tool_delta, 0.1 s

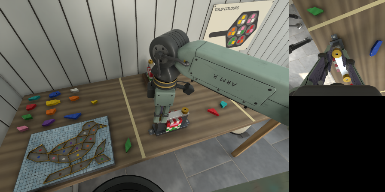R 56 379 285, 0 100 0, 3 0 100, 24. Base. Camera 486, 0 71 71, 100 0 0

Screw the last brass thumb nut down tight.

R499501501500500523515 B500500500
